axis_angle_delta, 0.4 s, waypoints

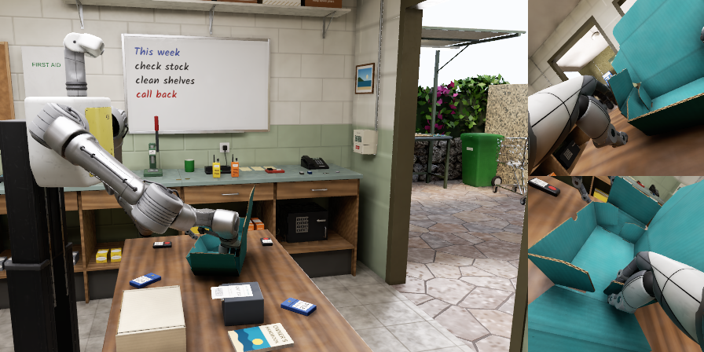R 521 43 17, -12 -2 -99, 20 98 -5, 0, tips 17 39 134, 25 52 134, 6 53 133, -11 53 130. L 406 298 75, 59 19 -79, -75 -25 -61, 58, tips 13 -14 134, 25 -88 135, 7 -88 135, -11 -88 132. Base. Camera 689 -1428 619, -2 98 -17, 100 2 0

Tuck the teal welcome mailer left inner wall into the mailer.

right position: -0.7 -0.3 -2.0; rotation: -0.23 0.97 -0.08 2.9; thumb: 0.2 2.3 -0.8; index: -0.3 -1.0 -0.5; middle: 0.0 -0.3 -0.1; ring: 0.0 -0.1 -0.1
left position: 2.5 -2.9 0.8; rotation: -0.22 0.93 -0.28 2.5; gripper: 5.8; thumb: 0.0 0.0 0.0; index: 0.0 0.1 0.0; ring: 0.0 0.0 0.0
base: 0.0 0.0 0.0
